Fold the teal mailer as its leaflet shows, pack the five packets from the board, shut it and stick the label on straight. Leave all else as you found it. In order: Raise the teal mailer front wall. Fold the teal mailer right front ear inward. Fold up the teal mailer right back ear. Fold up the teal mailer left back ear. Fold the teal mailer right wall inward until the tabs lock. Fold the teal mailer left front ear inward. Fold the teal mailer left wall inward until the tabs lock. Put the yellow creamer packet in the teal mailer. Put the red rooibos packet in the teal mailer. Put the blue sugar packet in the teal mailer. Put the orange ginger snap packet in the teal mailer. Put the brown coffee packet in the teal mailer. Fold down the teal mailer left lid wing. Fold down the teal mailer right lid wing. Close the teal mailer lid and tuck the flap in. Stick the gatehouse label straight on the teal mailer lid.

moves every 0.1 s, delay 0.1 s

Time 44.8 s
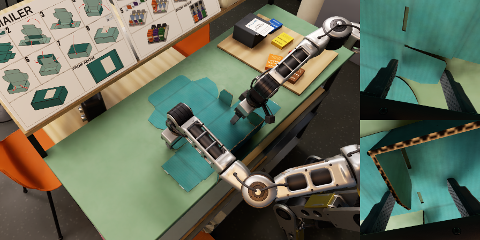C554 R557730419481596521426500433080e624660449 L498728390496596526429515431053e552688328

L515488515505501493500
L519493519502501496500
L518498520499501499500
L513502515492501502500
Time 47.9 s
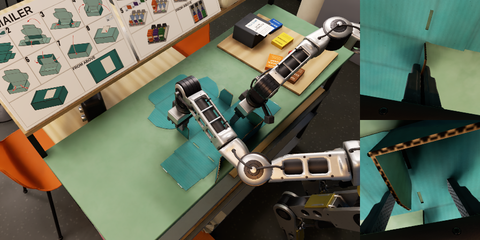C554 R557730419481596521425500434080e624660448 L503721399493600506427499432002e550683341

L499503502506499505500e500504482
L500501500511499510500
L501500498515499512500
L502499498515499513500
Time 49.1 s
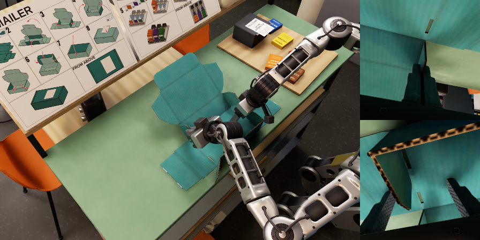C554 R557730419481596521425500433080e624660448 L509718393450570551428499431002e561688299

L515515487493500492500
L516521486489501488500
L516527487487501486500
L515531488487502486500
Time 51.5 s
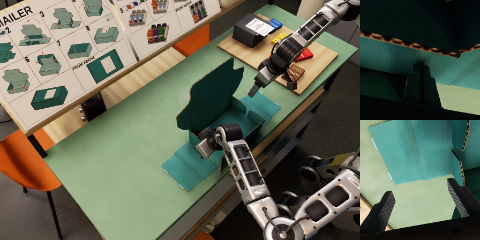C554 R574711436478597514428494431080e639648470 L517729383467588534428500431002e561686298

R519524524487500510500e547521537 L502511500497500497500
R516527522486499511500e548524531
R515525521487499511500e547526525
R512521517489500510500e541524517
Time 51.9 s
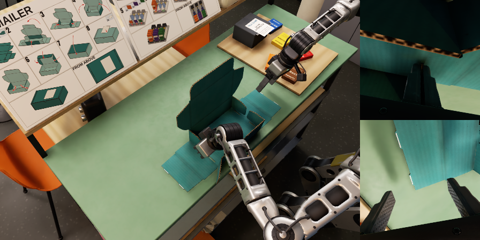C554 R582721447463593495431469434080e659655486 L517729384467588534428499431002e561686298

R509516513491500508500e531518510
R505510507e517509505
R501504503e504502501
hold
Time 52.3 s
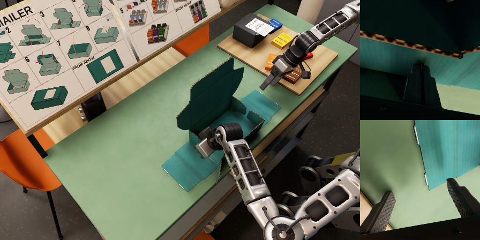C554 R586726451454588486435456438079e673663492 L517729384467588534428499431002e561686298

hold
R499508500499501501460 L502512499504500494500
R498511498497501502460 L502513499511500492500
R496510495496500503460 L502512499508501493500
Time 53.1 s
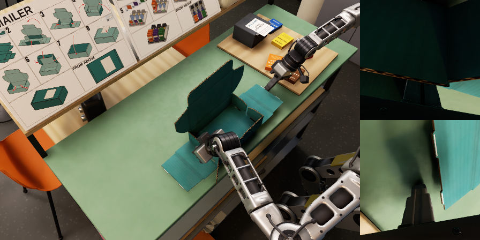C554 R585730448450585482437450441000e674667491 L517729383471585545428511432002e563684293

R492500494 L502510500497500497500
R494493496499500501500 L502511500493500501500
R495485497 L502511500490500505500
R494480495498500502500 L502511500492501503500
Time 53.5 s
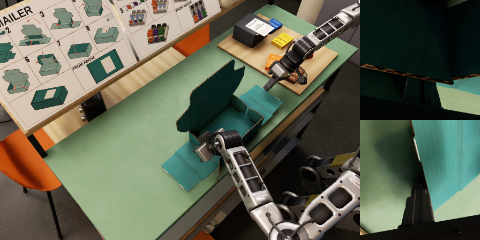C554 R582728446450584481437449441000e671667491 L517730384467585541428505431002e563684294

R492479493497500503500 L502510499495501499500
R490480492497500504500e496492499
R490483492497500504500
R493491494
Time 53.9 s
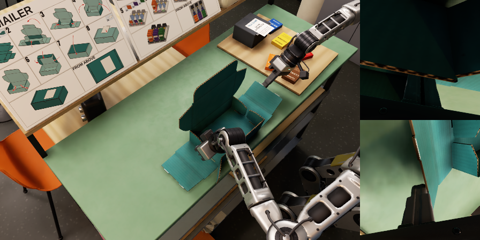C554 R579719443446581478440444443000e670664491 L518730384464585538428500431002e562685295

hold
R498501499499500500500
R499501500
hold
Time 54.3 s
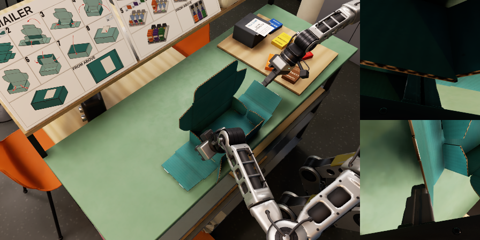C554 R578717442444580477440442444000e670663491 L518730384464585538428500431002e562685295

hold
R497497497499502504540
R495492492497503509540
R491488486497503510540
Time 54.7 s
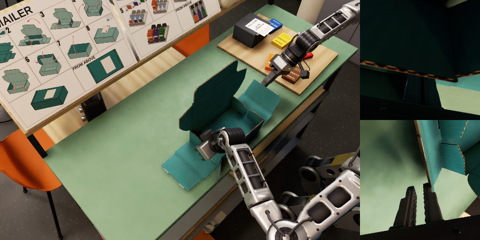C554 R577716441440577477442439446028e671664491 L518730384464585538428500431002e562685295

R486488483498503508518
R483489480499503506500
R482491480500503504500
R481494479500502503500e477500491
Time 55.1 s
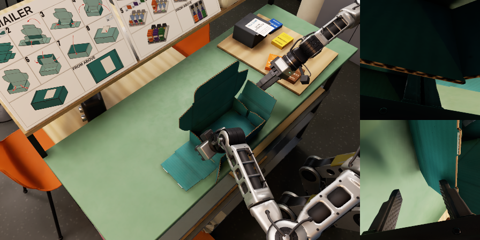C554 R571710433431569478447431450058e668666490 L518730384464585538428500431002e562685295

R481496479501502501500
R481499480504501498500
R482501480506500495500
R483502482507500493500
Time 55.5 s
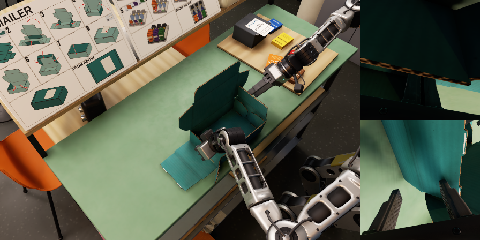C554 R563709424431570482446433449058e656666484 L518730384464585538428500431002e562685295

R485504484508500491500
R488509488510501491500
R490515492512501491500
R493520495511502493500e478495478
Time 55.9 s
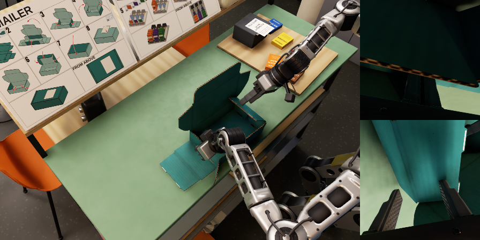C554 R558711418441580493437449441057e642662474 L518730384464585538428500431002e562685295

R495522497510502495500e482497481 L501510499
R497520500512502496500e484499481
R498515501513502496500
R498509501508502497500
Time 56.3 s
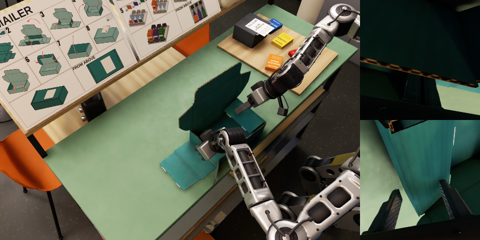C554 R556719417447584510432465436058e634660465 L518730384464585538428500431002e562686295

hold
hold
hold
R501503500505502497490
R502504499510504495500
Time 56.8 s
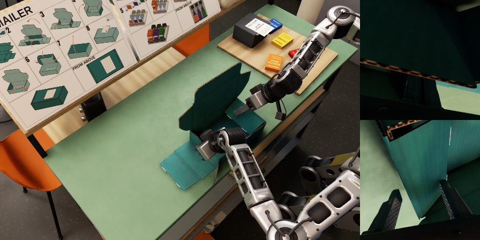C554 R556720417448584514431468435058e631660462 L518730384464585538428500431002e562686296

R502505498512505494500
R502507499513504494500
R501509499514503494500
R500511500513502495500
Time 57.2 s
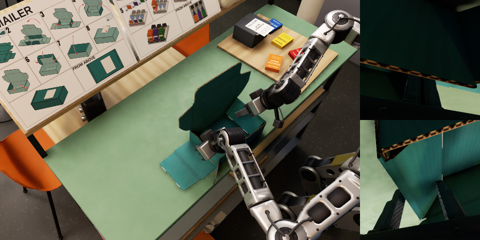C554 R557722417456584532425485436048e626658453 L518730384464585538428500431002e562686296

R498515501511501497500
R497517502508501499500
R498511501504501499500
hold
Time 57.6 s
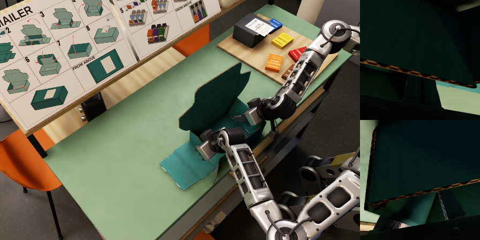C554 R557727417460579546423499436048e622661444 L518730384464585538428500431002e562686296

hold
R503501503500500500460e501494504
R506499506500500500460e502493506
R508497508501500500460
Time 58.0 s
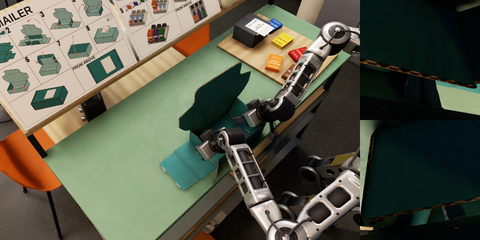C554 R557728417461579547423499436044e622660443 L518730384464585538427500431002e562685296

R507497507501500499490
R504499505501500499491
R501500501501500500484
R501500502
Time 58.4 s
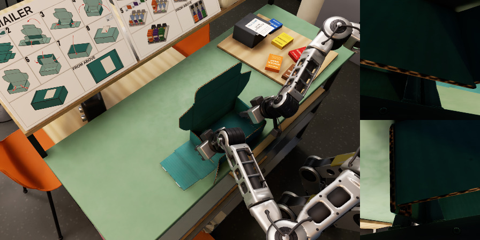C554 R559727419460579547423499436010e623659447 L518730384465585538427501432002e562686296

hold
hold
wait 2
R501504501500500500505
R501509501
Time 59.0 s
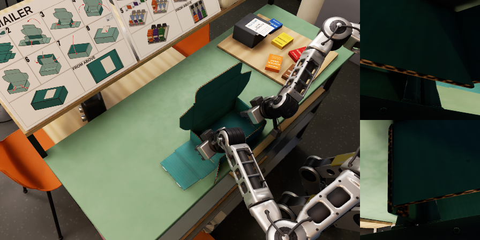C554 R560727419461579548423500437009e623659446 L518730384465585538427500432002e562686296

R501513501
R501517502
hold
R501515502
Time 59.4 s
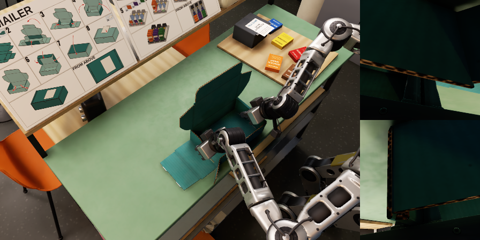C554 R560728419461579547423500437010e623660446 L518730384464585538427500432002e562686296

R501514502501499500500
hold
hold
R501513502501499500490 L498505498495500496540
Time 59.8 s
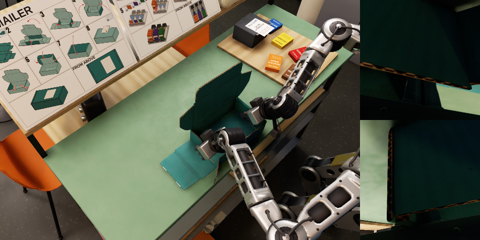C554 R560728419461579547423500437010e623660446 L518730384464585538427500432002e562686296

R501512502 L497500500493502494540
L496495502492503493540
L497491504493503493523
L498490505494503494500
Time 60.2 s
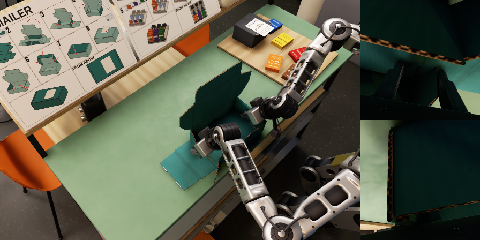C554 R560728419461579547423499437009e623660447 L517729384471590532425500434048e560687300

L500491506495503496500
L507494510499502500500
L513497514504500503500
L515500517504500503500
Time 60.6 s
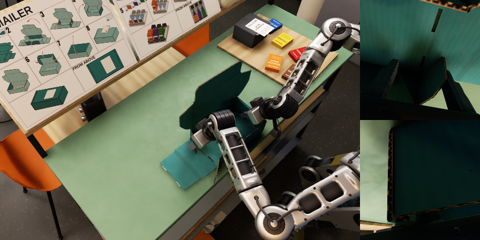C554 R560728419461579547423499437009e623660447 L518725387476593528423500437064e557688306

L515500518503500502500
L512500521
L508501523
L502502524
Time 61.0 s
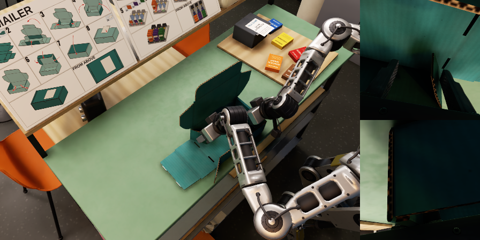C554 R560728419461579547423499437009e623660447 L525724395473591533423500436064e557690309

L497501521
L497501513
hold
hold
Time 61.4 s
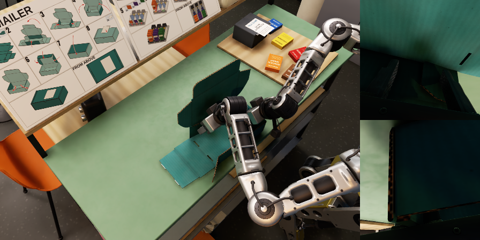C554 R560728420462579548422500438009e623660446 L525724403473591532423500436064e556693317

L498500501
L501495497
L505488492
L505480486
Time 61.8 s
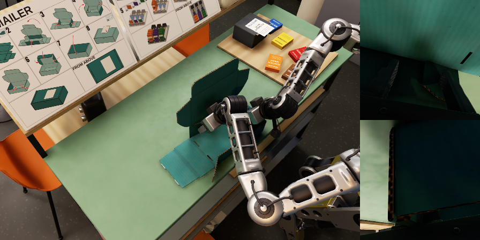C554 R560728420462579548422500438009e623660447 L526723402473591532423500436064e556693317

L503475483
L501477485
L500483489
L499491494
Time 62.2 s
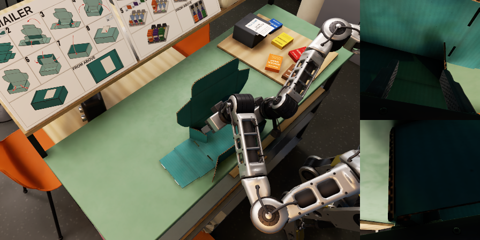C554 R560728420462579548422500438009e623660447 L528713396473590533423500436064e555688311

hold
hold
hold
hold
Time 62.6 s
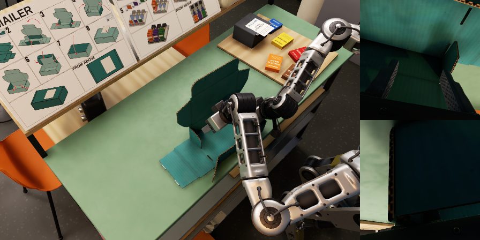C554 R560728420462579548422500438009e623660447 L528710394473591533423500436064e555687310

L499501500
hold
hold
L502500489498500496460
L505499476495501492460
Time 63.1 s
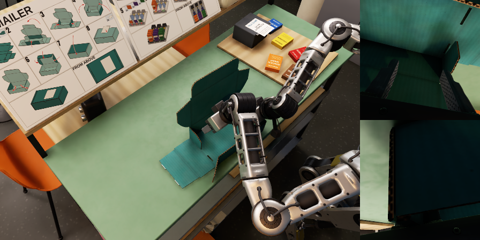C554 R560728420462579547422500438009e623660447 L528710393474591532423501436063e555687310

L506499466493501489460
L507499461491501486476
L508499458491502485500
L508499457491502485500
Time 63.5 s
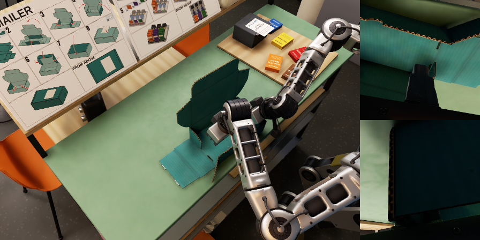C554 R560728420462579547422500437009e623660447 L532709378491597522423507437000e557682303

L509500457491501485500
L508503460491501486500
L506519470493501489500
L502535482496501493500
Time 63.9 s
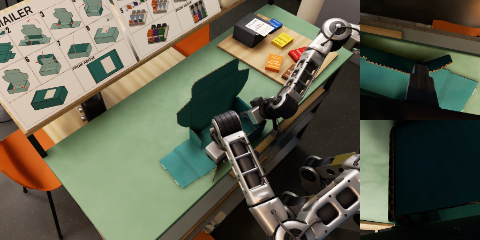C554 R560728420462579547422500437009e623660447 L536710359512599510424515437000e560675293

L494539492498500497500
L485534499
L476520505
L471508510
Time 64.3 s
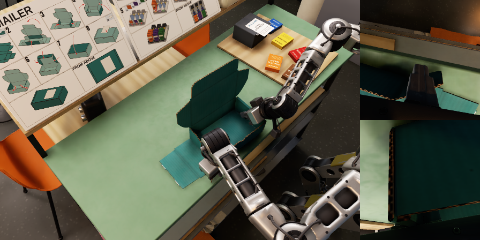C554 R560728420462579548422500437009e623660446 L532724356516598507424517437000e562677292

L472502519
L479500527
L492501532
L504501533
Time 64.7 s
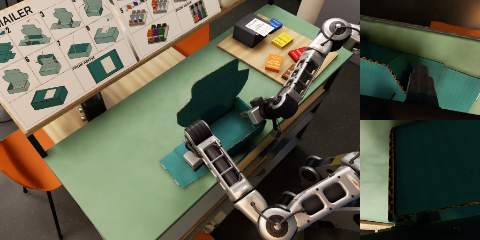C554 R560728420462579547422500437009e623660447 L522726366517598507424518437000e557684304

L515501528
L522500522
L525501513e501501498
L522502504
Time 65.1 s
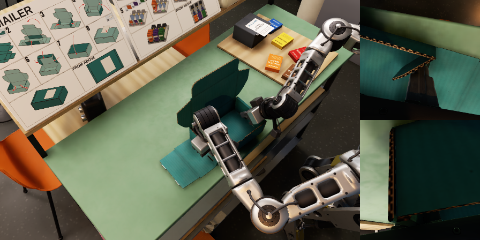C554 R560728420461579547422500437009e623660447 L530725376516598507424517437000e555688312

L512501500500500499500
hold
hold
L499499500
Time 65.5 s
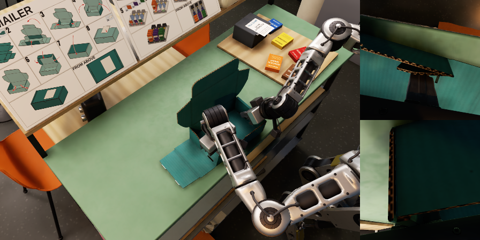C554 R560728420461579547422500437009e623660447 L534726377516598507424517437000e556688310

L497488501e496490500
L493475501e492479500
L486468497500500502500e492476500
L478467493500500504500e494477498
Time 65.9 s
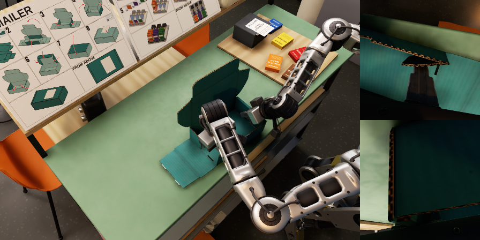C554 R560728420461579547422499437009e623660447 L533718377516598507424517437000e554683310

L467478487501500507500e497480494
L458492481502499510500e502488488
L455499479503499511500e503492488
L455502480504499510500
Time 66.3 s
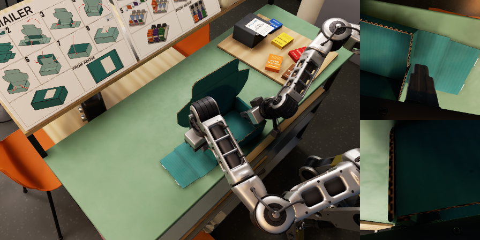C554 R560728420461579547422500437009e623660447 L518710370504599509423509437000e553675307

L456509483508498505500
L459517486512498500500
L465521490515498496500
L471522494515498494500
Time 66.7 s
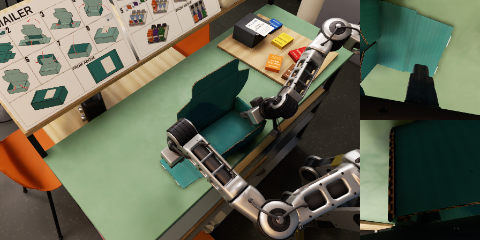C554 R560728420461579547422500437009e623660447 L499714363499597524424514436000e554674304

L473523496515498493500
L474523497515498492500
L478520497513498493500
L483516499510499495500
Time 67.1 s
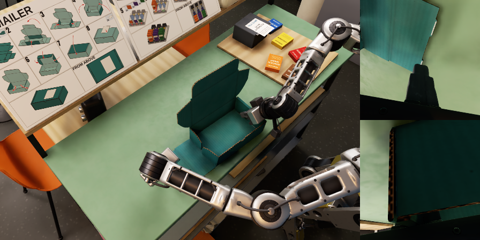C554 R560728420461579547422500437009e623660447 L488724360509589545429537440000e552678311

L491509500
L497503501501500499500
hold
hold
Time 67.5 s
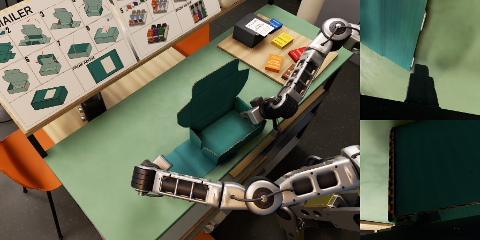C554 R560728420461579547422500437009e623660447 L485726360512585551431544443000e549678320

R500512501497499506500 L500505502503499500500
R500511501493499510500 L500508504505498499500
R500511500495499508500 L500509505506498499500
L501509506505499499500
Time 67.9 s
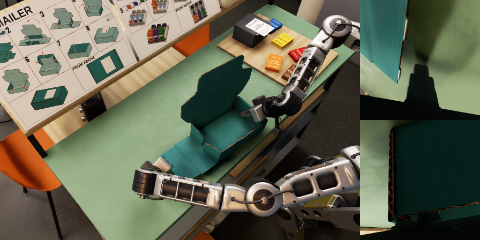C554 R560728420454579542423488437009e625660451 L485728361511582556432547444000e550679319

L503506505502500498500
L505503506498502497500
L506501507497503497500
R499512500502499500500 L506500506497502497500
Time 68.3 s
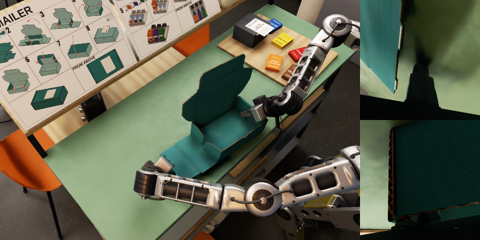C554 R560728420454578541423488437009e625661452 L487730363514581557433550445000e550681320

R499512500505499495500 L504494504497502497500
R499512500508499491500 L503486504497503497500
R500512500506499494500 L505481505499502496500
R500512500503499498500 L507480507501502494500
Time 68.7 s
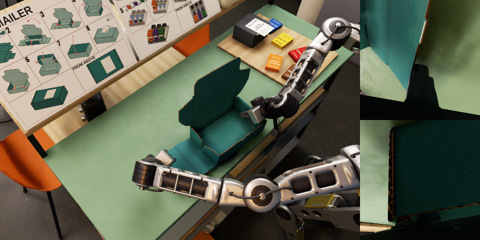C554 R560728420461579547422498437009e624661448 L490725365520583553433551446000e549679322

L509481508501502493500
L509484509501502494500
L505491507
hold
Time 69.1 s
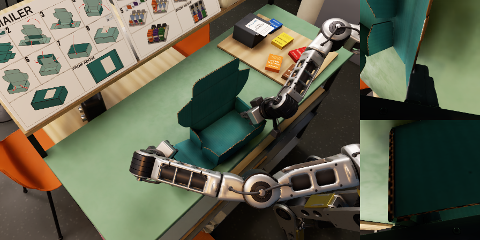C554 R560728419461579547422499437009e623661447 L493717368528580553436557448000e548676324

hold
hold
hold
L503497502503499497540
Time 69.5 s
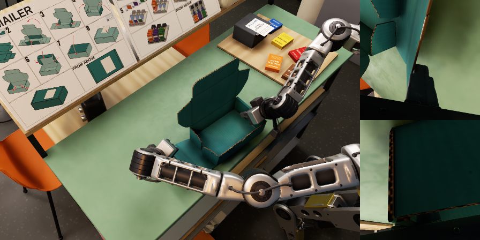C554 R560728419461579547422499437009e623661447 L494717368528580553436557448000e548676324

L508492503507498494540
L513490506508498495540
L518489511507498496519
L520489514506498497500
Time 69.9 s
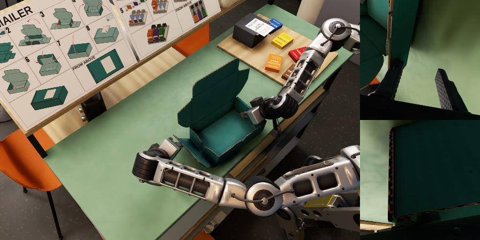C554 R560728419461579547422499437009e623661447 L498713371531573561441565452057e550678320

L521491514505498498500
L522493514503498500500
L523496515501498501500
L523499515499499503500
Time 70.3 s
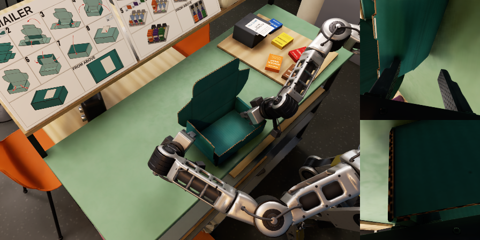C554 R560728419461579547422499437009e623661447 L508709377529569566444569454057e554683309

L521501515497500505500
L519502514495500507500
L517504513493500509500
L514510511492500511500e502494492
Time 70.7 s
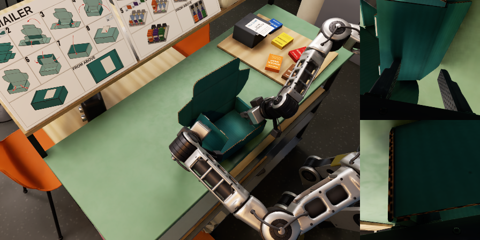C554 R560728419461579547423499437009e623661447 L518709383522575562438560449057e557683302

Re498502495 L509516508492499512500
L505521505495499511500
L502523504497498511500
L500520503497498512500
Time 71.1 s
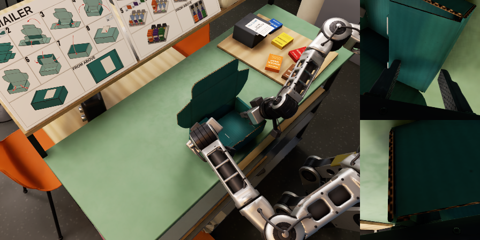C554 R560728419461579547422500437009e623660446 L522716386506583555430543443058e559681299

L498514502497498513500
L498509501498499508500
L499504500
hold
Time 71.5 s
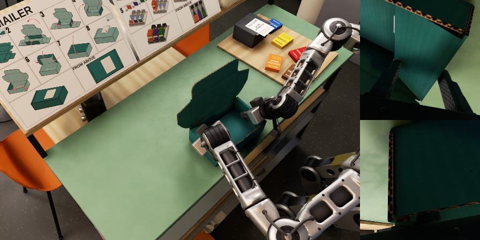C554 R560728419461579547422500437009e623660446 L522720387493585553426531440058e560681296

hold
L499503500498499505490
L499505500497499510500
L499506501497499512500
